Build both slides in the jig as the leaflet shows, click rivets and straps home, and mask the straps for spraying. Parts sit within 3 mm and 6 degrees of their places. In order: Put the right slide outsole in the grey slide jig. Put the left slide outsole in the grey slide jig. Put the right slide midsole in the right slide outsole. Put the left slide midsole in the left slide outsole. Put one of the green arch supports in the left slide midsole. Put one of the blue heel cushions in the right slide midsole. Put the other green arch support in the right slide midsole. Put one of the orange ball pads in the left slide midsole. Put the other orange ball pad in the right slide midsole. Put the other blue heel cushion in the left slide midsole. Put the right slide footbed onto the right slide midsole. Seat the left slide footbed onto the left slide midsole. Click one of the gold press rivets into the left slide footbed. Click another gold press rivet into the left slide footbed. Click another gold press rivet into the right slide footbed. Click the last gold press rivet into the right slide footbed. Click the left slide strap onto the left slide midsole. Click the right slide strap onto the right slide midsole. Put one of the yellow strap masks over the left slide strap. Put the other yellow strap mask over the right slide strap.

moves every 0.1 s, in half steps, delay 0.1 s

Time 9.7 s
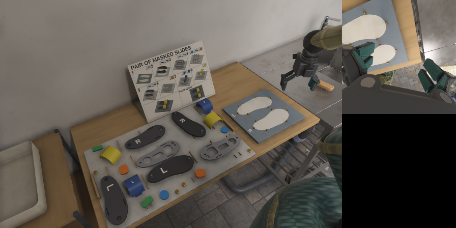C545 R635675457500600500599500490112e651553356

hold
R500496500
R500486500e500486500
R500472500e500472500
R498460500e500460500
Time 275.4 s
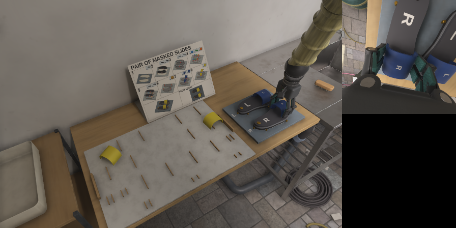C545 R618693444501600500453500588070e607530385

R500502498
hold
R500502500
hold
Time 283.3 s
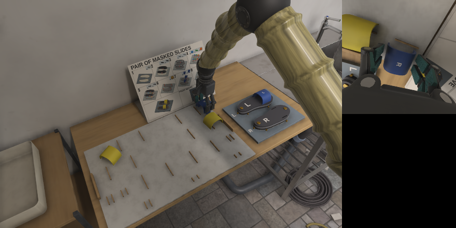C545 R530697462500600501446499584081e550549383

R502452498
R502480500
R500502502
R498510500
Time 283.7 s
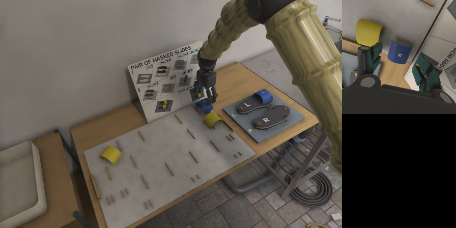C545 R530687462500600501446499584085e552543379

R498510498
R500508498
hold
R500502500
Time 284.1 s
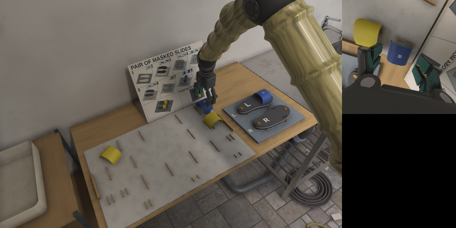C545 R530689462500600501446499584085e552545380

hold
hold
hold
R498514500
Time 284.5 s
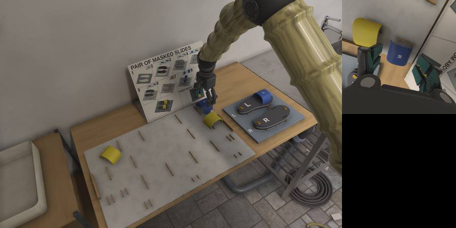C545 R530689462500600501446499584085e552545380

R498532502500502500500e488522512
R498544502e487528518
R498544500e491526519
R500538498e495522517
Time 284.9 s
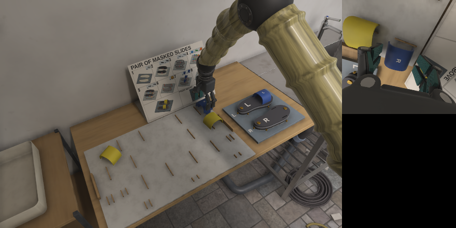C545 R530696463500600500447500585085e550549383

R500528498500500500476e496518512
R500514498e499510506
Re502502502
hold
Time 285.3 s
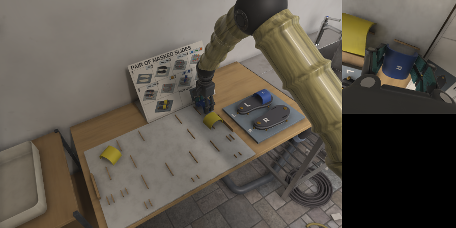C545 R530702463500600500447500585070e549553385

hold
R500496498
R502490500
R504470501
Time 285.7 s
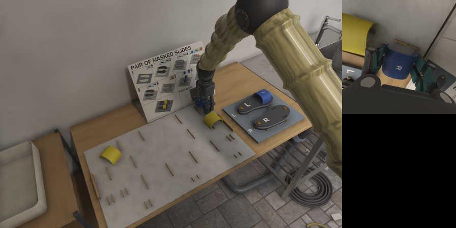C545 R530701463500600500447500585070e549552385

R509452497
R532442491e522456477
R559442485e538448477
R590456479e557448484
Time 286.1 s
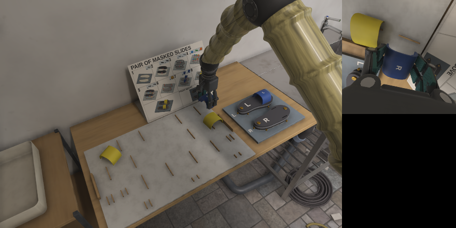C545 R535691462500600501447500585070e553546382

R613474475500502500500e568452492
R626484473500504500500e575456497
R628486471e575462497
R628488471498502498500e575468497
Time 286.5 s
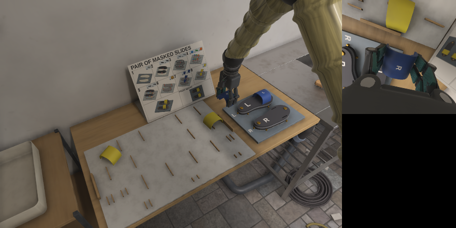C545 R559686457499600501448499585070e567535380

R628488471498504498500e573470497
R630488471e576472495
R628488471500504498500e576474493
R628488471e576478491
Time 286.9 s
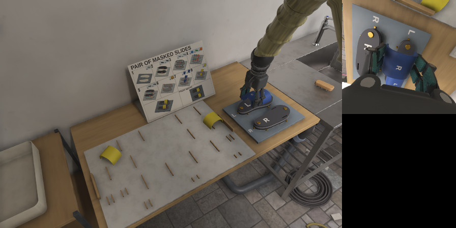C545 R587683451499600501450499586070e585528379

R626490473500502498500e574480493
R613498475e565488498
R592508480498502498500e552498504
R561524487e534512515
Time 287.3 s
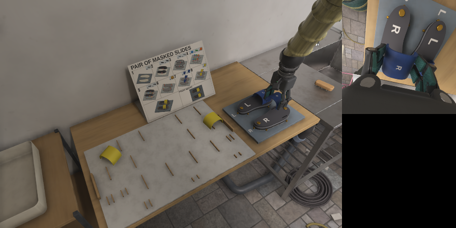C545 R614682444499600501451499587070e606524378

R529534494e517518523
R510530498e503516521
R502518500e500510512
R500510498e501506508
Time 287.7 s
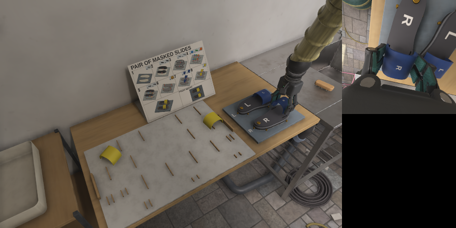C545 R618688444500600500452500587070e608527382

R500506498e501504506
R498504498e501502504
R498504500e502502502
Re500502502
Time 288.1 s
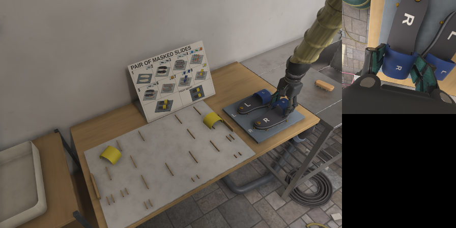C545 R618690444500600500452500588070e608528383

R500500500
hold
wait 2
R498506498500500502500
R496512497500502502500
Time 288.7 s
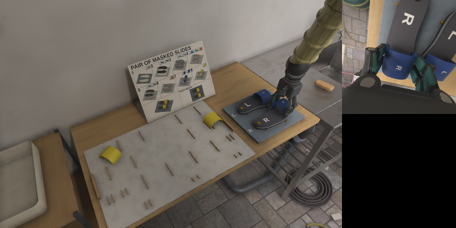C545 R618690444500600500452500588070e608528384

R498512498
R498508498
R498504498
R500502498
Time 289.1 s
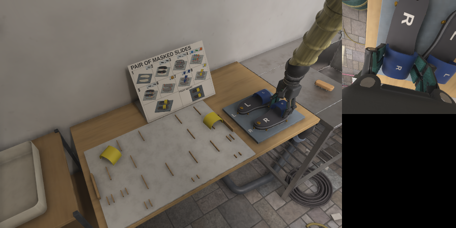C545 R618693444499600500452500588070e610530385

R500502498
R500502500
R498502500
hold
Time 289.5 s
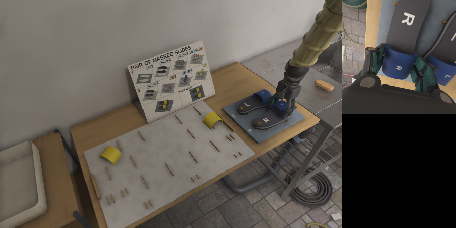C545 R618694444499600500452500588070e610530386

hold
R500498498
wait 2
R500502498
R500504498
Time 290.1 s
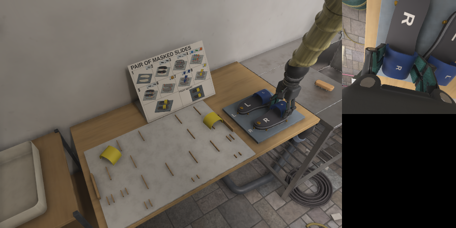C545 R618694444499600500452500588070e610530386

R500506500
R500508500
R498510498
R498510498
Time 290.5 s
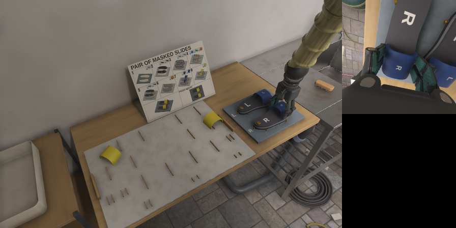C545 R618695444499600500452500588070e610531387

R500510500e495508509
R500514500e494512511
R500518500e500512510
R500522500
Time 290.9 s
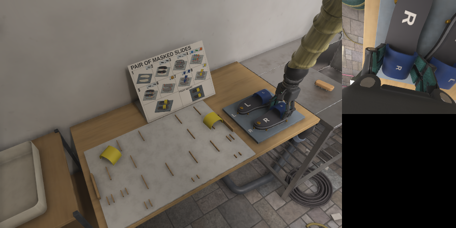C545 R618696444499600500452500588070e609532388

hold
hold
R498512500
R500504500500500500511
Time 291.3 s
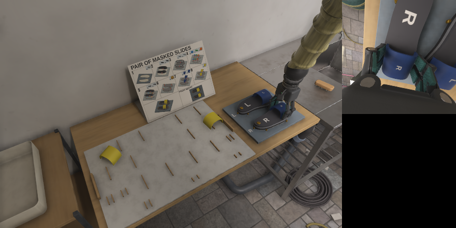C545 R618696444500600500452500588070e609533389

R500502500
hold
hold
R498494498
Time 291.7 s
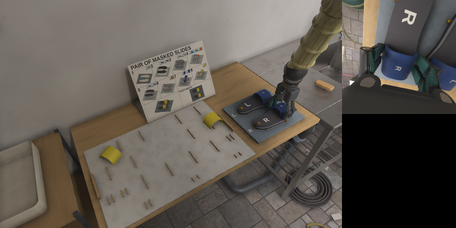C545 R618697444500600499452500588081e609533388

R498474498
R498452498
R493432495
R481426491500500500509
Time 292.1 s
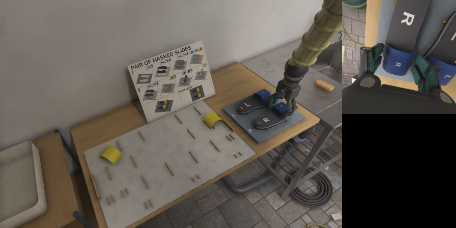C545 R618692444500600500452500588081e609529385

R452434485500498500500e457462449
R420454478
R395478474500496500500
R381494470500494500500
